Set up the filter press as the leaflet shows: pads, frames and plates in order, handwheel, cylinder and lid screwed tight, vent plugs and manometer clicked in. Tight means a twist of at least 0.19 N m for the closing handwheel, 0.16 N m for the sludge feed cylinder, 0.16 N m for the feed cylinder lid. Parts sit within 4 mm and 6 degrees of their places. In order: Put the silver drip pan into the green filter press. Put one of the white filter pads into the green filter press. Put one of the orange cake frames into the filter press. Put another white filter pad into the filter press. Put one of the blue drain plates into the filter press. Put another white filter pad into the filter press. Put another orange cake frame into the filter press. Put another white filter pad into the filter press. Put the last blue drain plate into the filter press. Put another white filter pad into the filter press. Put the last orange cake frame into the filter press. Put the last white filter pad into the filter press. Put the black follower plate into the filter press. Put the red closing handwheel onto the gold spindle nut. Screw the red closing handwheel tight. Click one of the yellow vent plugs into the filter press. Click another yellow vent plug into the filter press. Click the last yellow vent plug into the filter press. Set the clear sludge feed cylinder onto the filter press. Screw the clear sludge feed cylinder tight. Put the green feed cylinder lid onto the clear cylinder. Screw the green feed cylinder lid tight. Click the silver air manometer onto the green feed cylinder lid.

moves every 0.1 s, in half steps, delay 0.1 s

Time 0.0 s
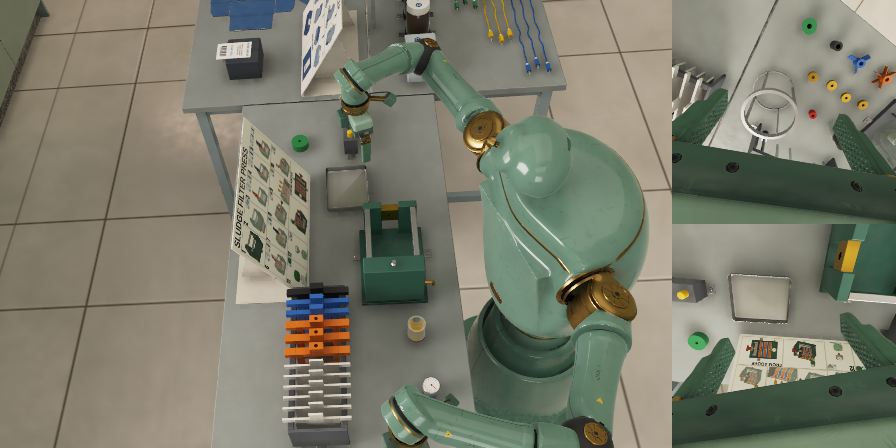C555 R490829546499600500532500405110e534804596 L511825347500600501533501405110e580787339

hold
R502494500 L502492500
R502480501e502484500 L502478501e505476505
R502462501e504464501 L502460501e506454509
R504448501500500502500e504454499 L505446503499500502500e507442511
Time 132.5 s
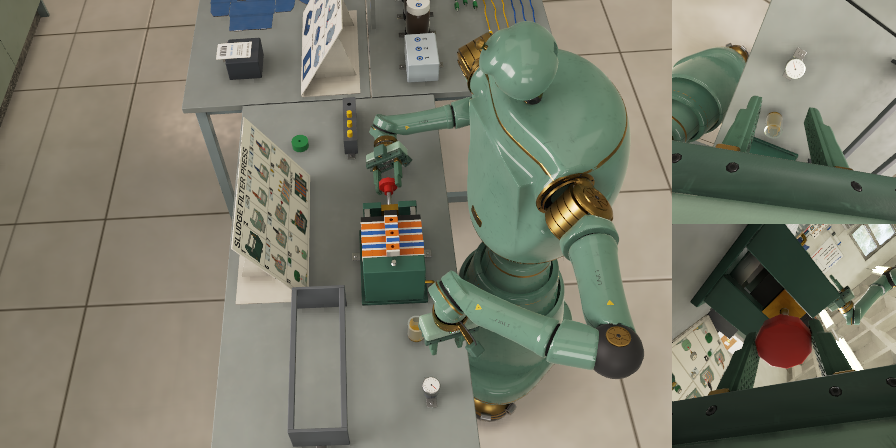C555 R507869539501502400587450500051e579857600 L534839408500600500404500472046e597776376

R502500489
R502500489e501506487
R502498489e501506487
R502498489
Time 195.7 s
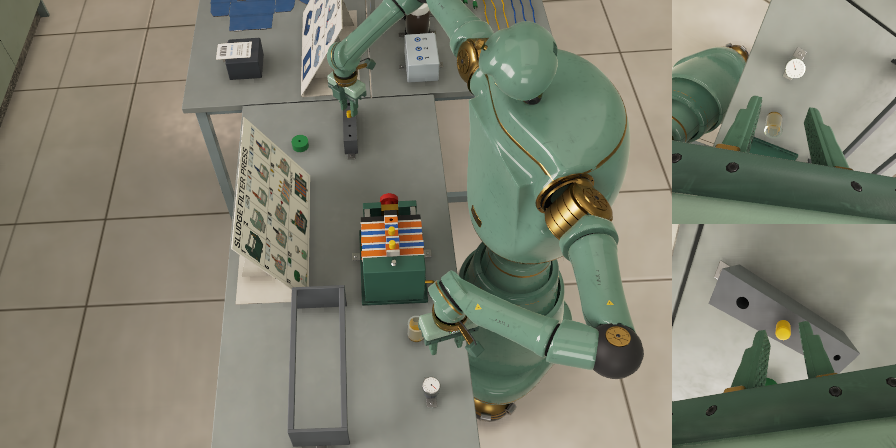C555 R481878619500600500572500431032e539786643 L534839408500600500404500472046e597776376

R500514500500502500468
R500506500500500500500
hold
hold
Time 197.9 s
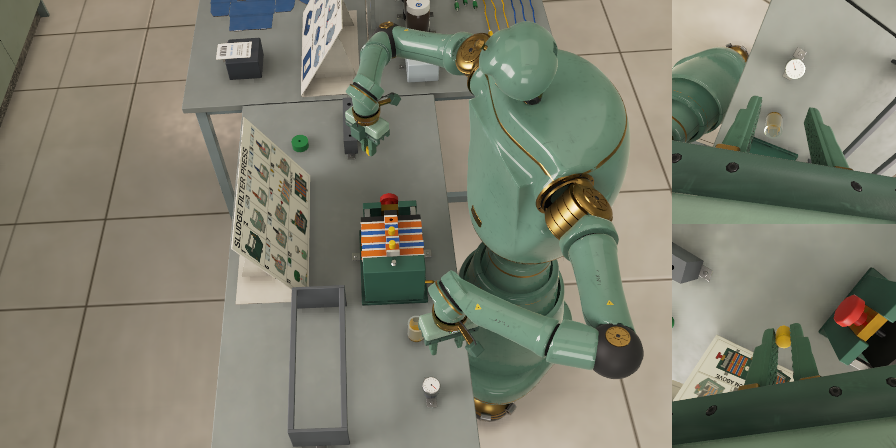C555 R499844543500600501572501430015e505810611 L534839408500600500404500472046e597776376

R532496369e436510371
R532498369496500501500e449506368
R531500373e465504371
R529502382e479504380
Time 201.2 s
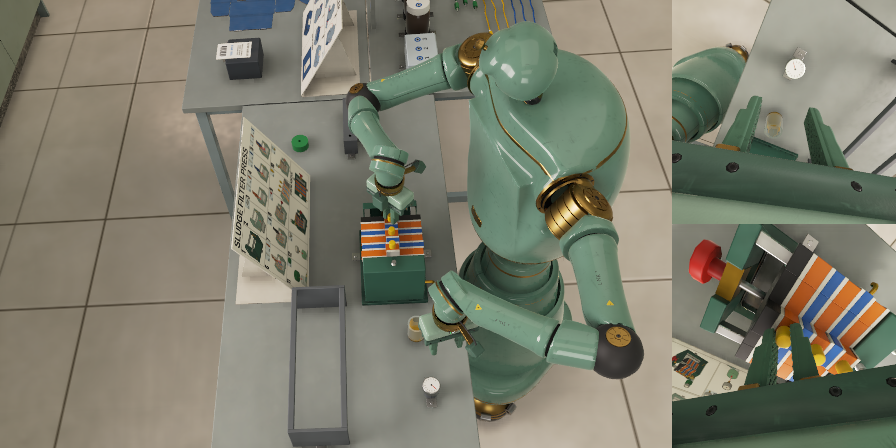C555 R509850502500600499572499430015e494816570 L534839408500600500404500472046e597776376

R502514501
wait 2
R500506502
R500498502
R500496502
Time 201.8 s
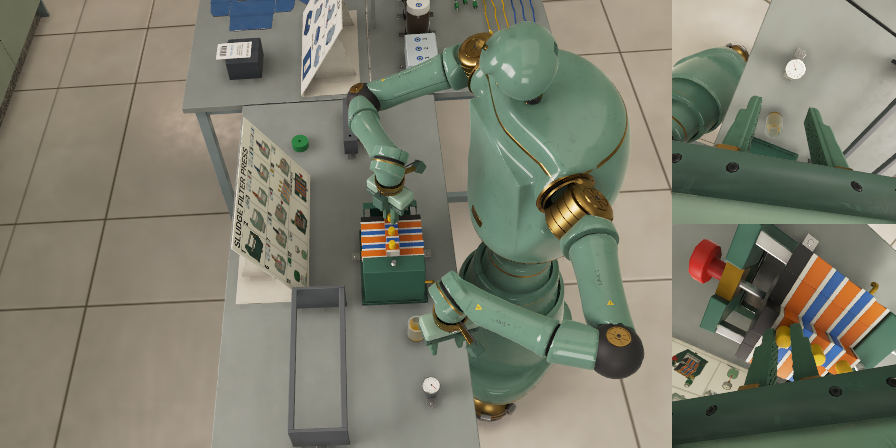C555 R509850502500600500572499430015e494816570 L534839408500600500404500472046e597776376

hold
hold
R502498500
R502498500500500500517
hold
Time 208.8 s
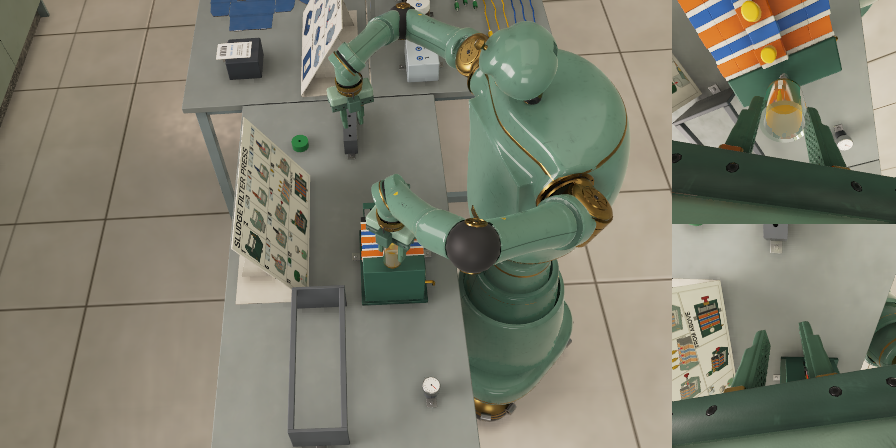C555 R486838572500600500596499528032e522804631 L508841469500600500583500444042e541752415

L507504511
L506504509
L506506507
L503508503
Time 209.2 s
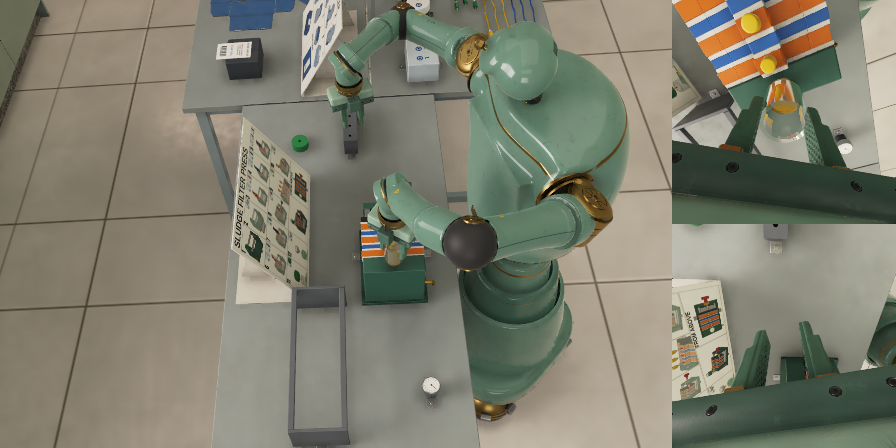C555 R486838572500600500596499528032e522804631 L509842471500600500583500444042e540752417

L500508502
L500508500
L502510500
L502510500
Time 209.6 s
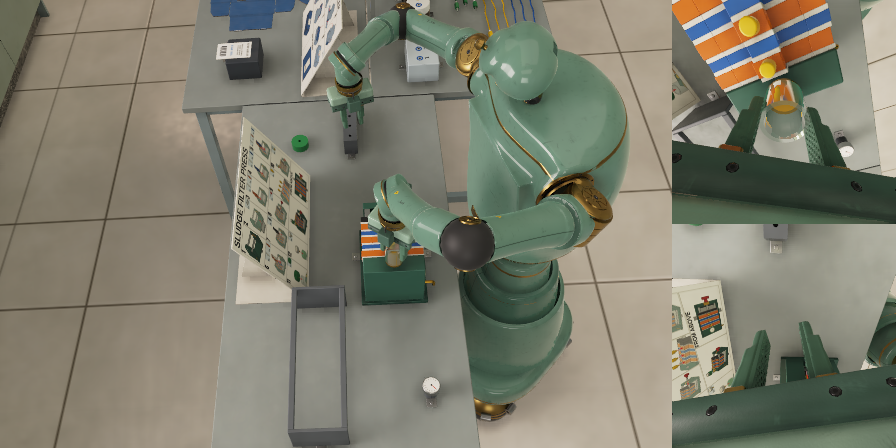C555 R486838572500600500596499528032e522804631 L509844471500600500583500444043e539753417

L502498500
hold
hold
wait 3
L502498500500546500500
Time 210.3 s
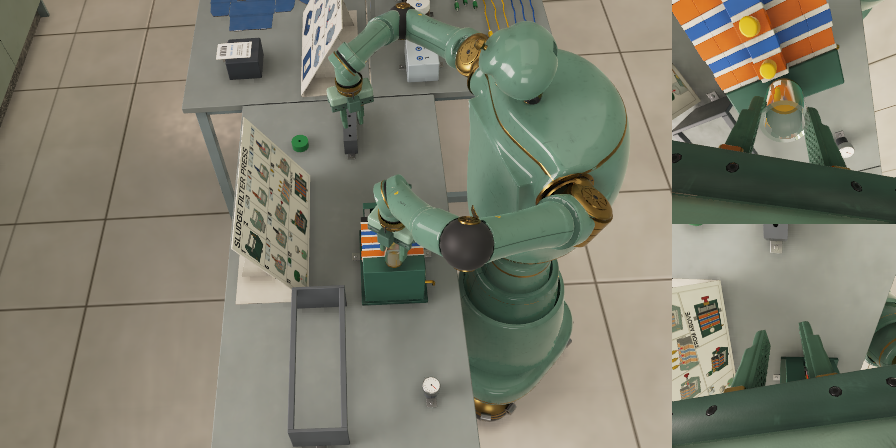C555 R486838572500600500596499528032e522804631 L509844471500600500583500444042e539753417

L502498500500592500500
L500498500500610500500
L500498502500612500500
L500498502500612500500
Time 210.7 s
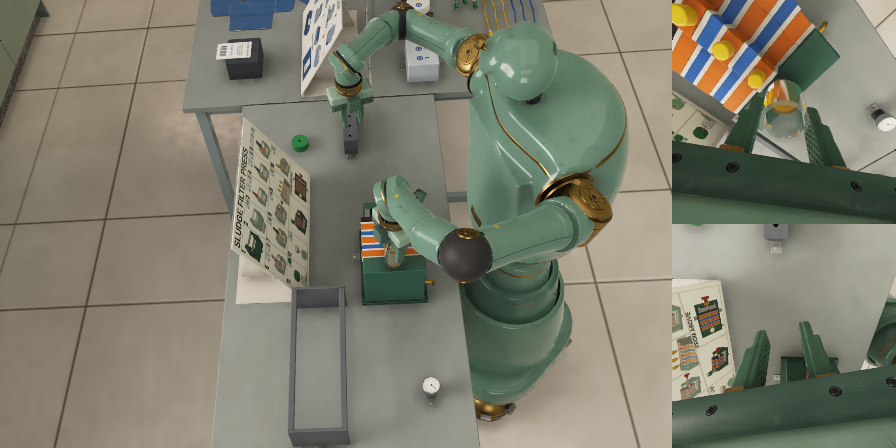C555 R486838572500600500596499528032e522804631 L509844471499600500523500403042e538761412

L500498502500612500500
L500498502500612500500
L502498501500612500500
L502496501500612500500
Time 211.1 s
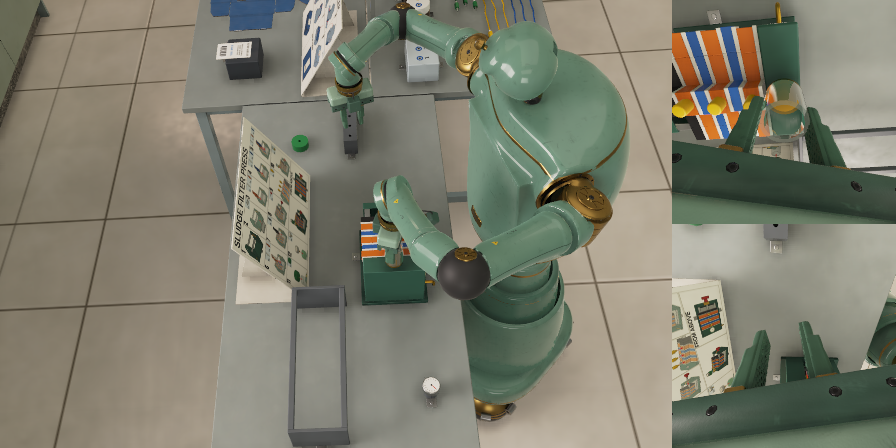C555 R486838572500600500596499528032e522804631 L509844472500600501443500418042e538769409

L502496501500612500500
L502496501500612500500
L502496501500612500500
L502496501500612500500
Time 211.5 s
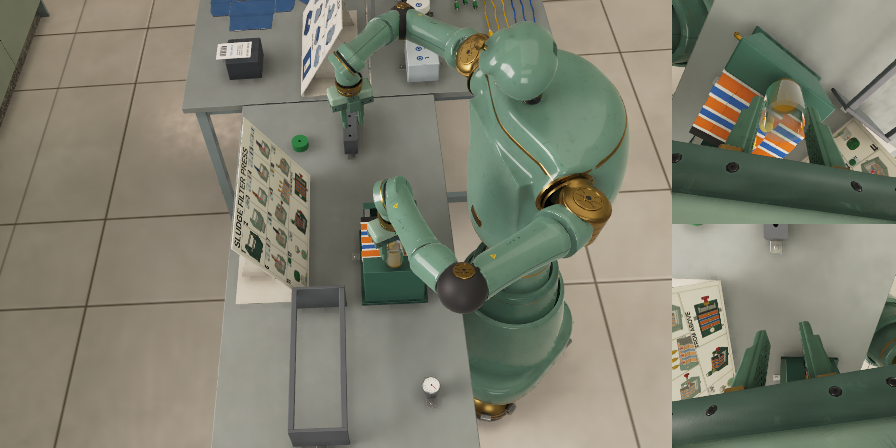C555 R486838572500600500596499528032e522804631 L509845472500600501403501476042e538777407

L502496501500612500500
L502496501500612500500
L500496500500612500500
L500496500500612502500e500540500
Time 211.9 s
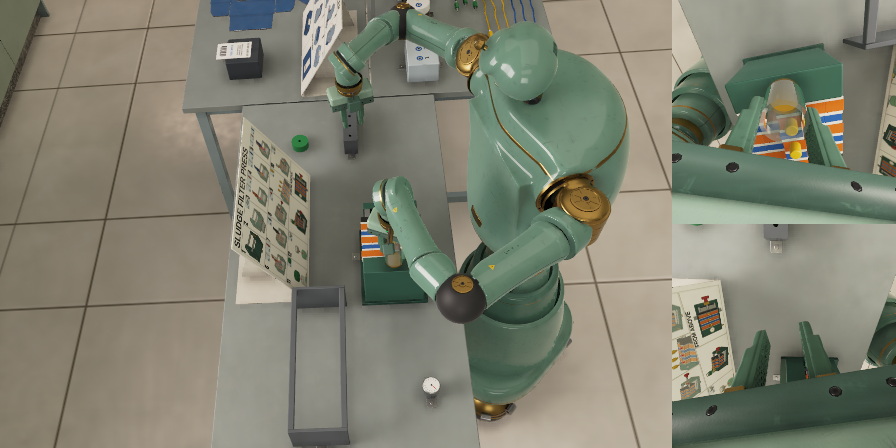C555 R486838572500600500596499528032e522804631 L509845472501600500424501565042e537785406

L500496500500612502500
L500496500500612502500
L500496500500612502500
L500496500500612502500
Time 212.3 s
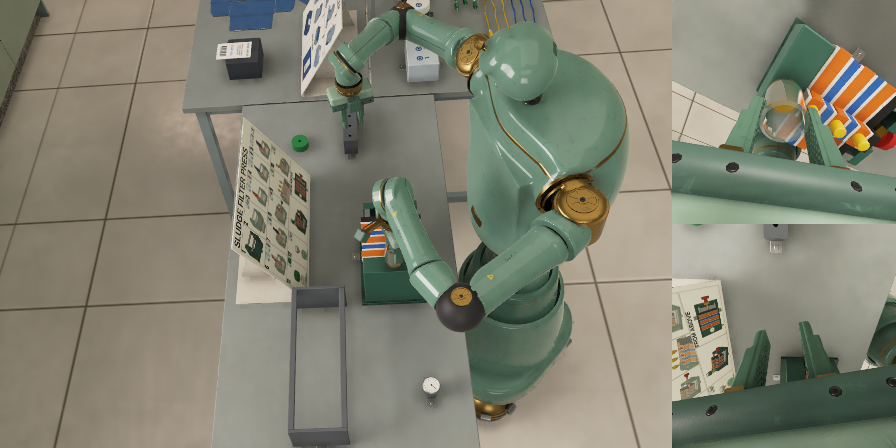C555 R486838572500600500596499528032e522804631 L509845471502600500497500600042e538793406

L498496500500612502500e503540505
L499494502500612502500
L499494502500612502500
L499494502500612502500
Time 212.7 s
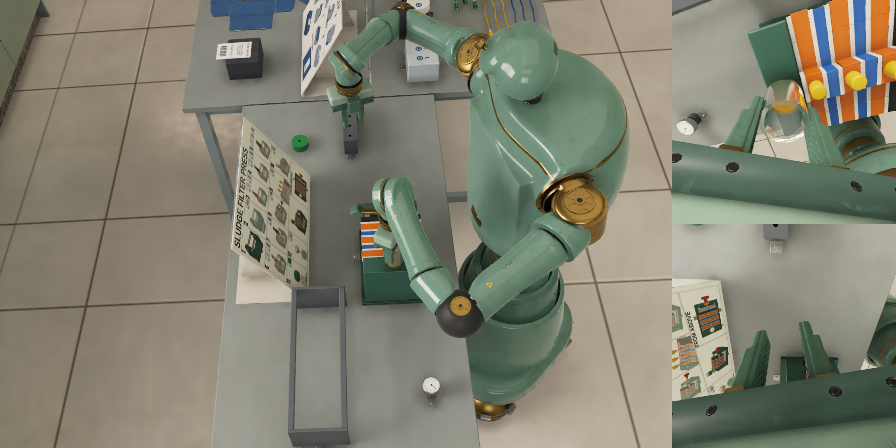C555 R486838572501600500596499528032e522804631 L509845471501600499572500569042e538801407

L499494502500612502500
L499494502500612502500e505544511
L499494502502604501500
L499494502502566501500
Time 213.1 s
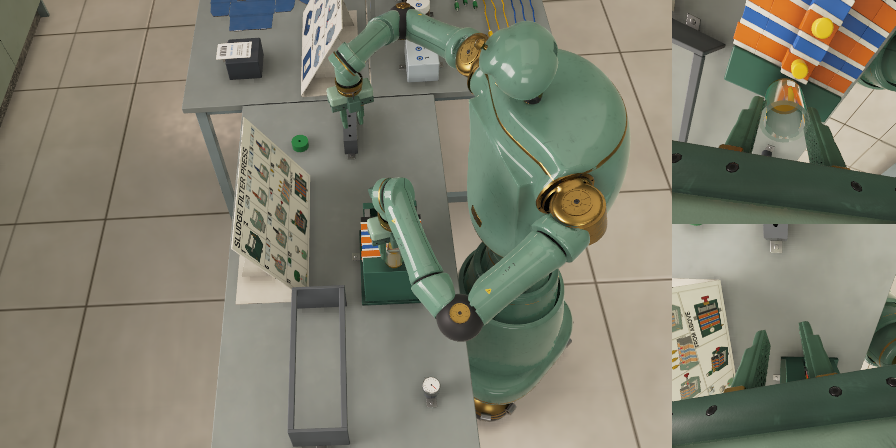C555 R486838572501600500596499528032e522804631 L509845471501600499600499495042e539809410

hold
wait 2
L500498500500500500500
hold
hold
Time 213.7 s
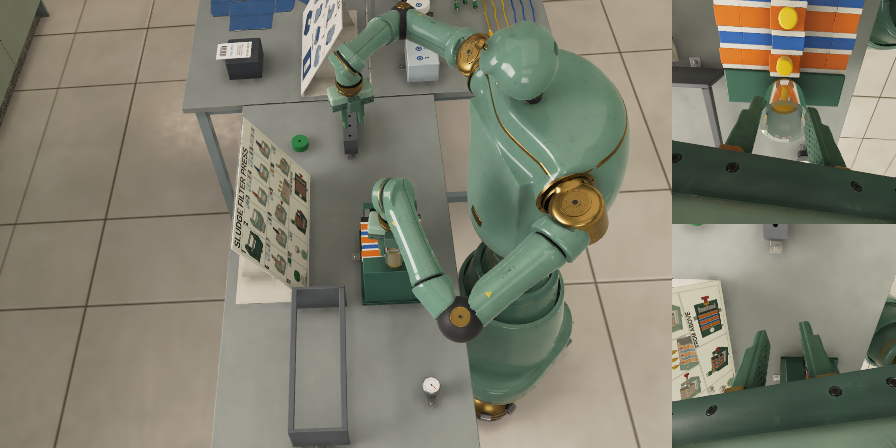C555 R486838572500600500596499528032e522804631 L509845471501600499599499484042e539810410

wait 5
L500498502502452501514
L499496502502406501500
L500496502500388500500
L502498501500388500500e496464491
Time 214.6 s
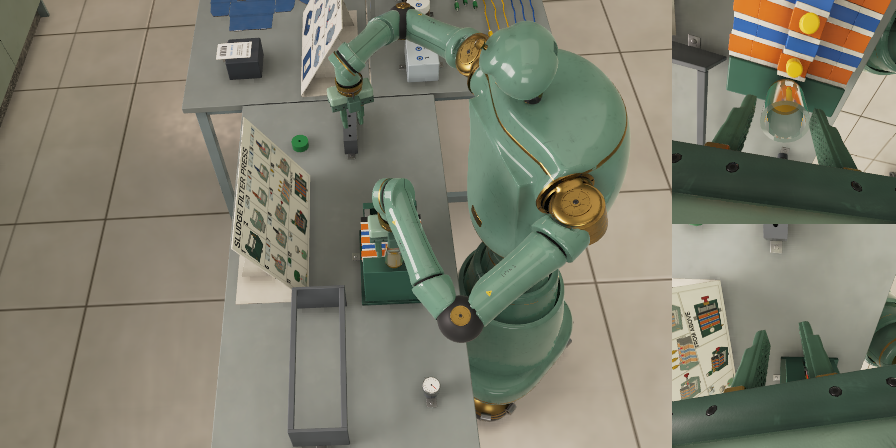C555 R486838572500600500596499528032e522804631 L509845471500600499593500538056e539804408

L502500501502388500500
L502500500502388500500
L500498500500388500500
L502498501500388500500
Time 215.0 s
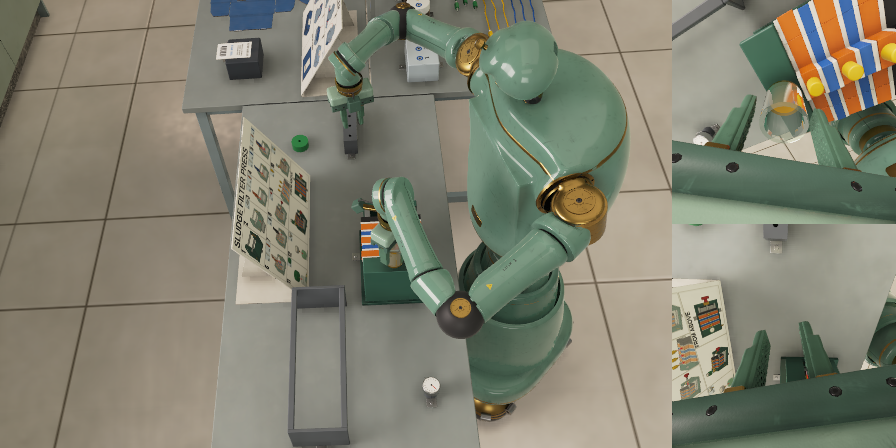C555 R486838572500600500596499528032e522804631 L509845471500600499534500594056e538796407

L502498501500388500500
L500498500500388500500e499470496
L500500500502388500500
L502500500502388500500
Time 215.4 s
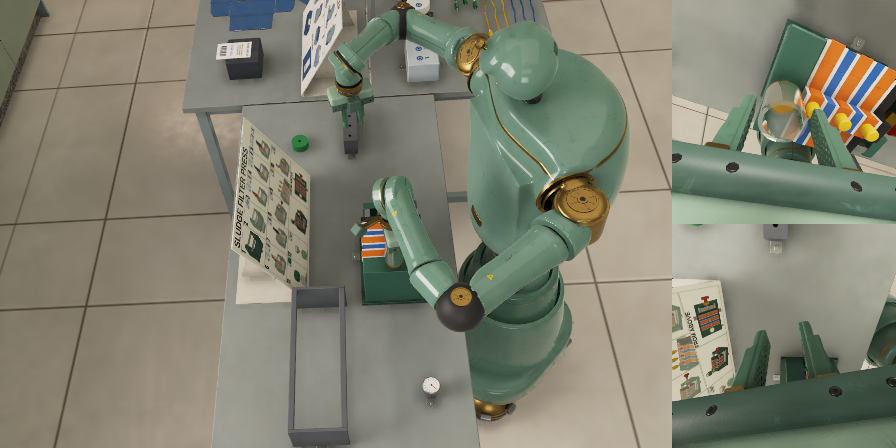C555 R486838572500600500596499528032e522804631 L509845471501600500453500588056e538789406

L502498500500388500500
L502498500500388500500
L500500500500388500500
L500500500500388500500
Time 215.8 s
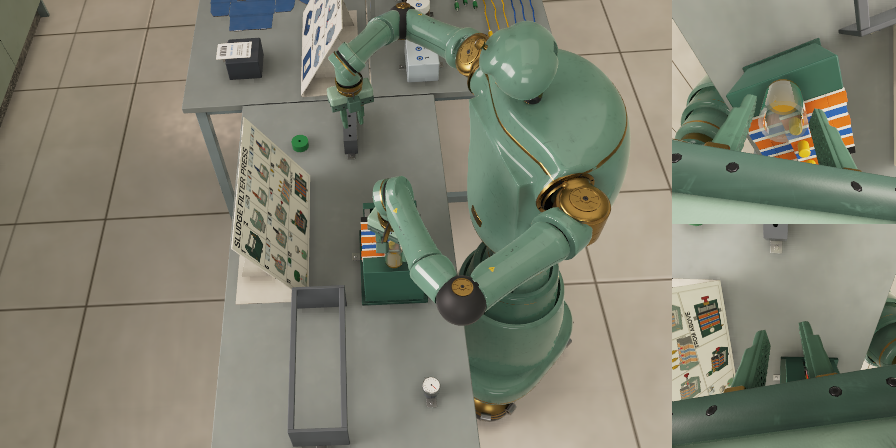C555 R486838572500600500596499528032e522804631 L509845471500600500406500534056e537781406

L500498500500388500500
L502498500502388500500
L502498500502388500500
L502500500500388500500
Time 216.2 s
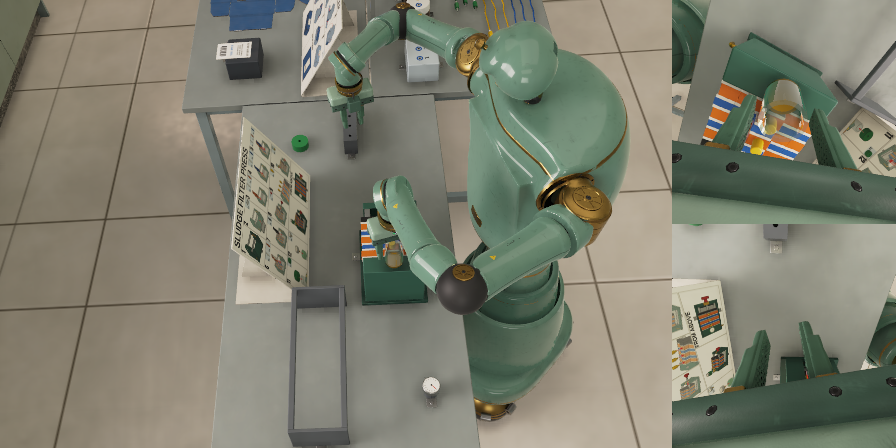C555 R486838572500600500596499528032e522804631 L509845471500600500412500453056e538773408

L500500502500388498500
L500498502502396500478
L502498500502436500500
L502498500500476500500
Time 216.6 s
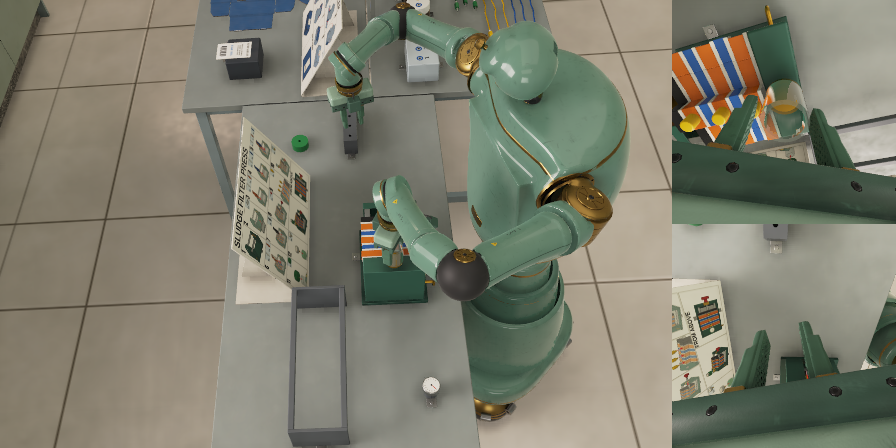C555 R486838572500600500596499528032e522804631 L509845472500600500472500404044e538766410

hold
L502498500500510500500
L502498500500548500500
L502498500500588500500e499534488
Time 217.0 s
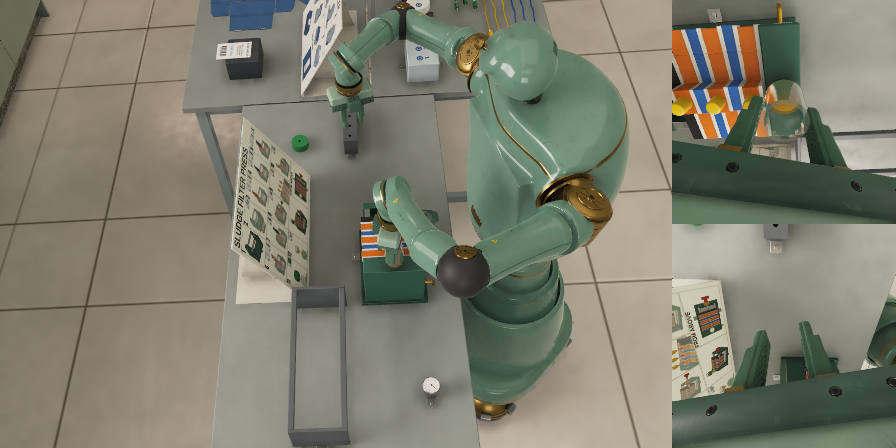C555 R486838572500600500596499528032e522804631 L509845472500600500468500405044e538767410

L502498500500608500500
L502498500500612500500
L502498500500612500500
L502498500498612500500
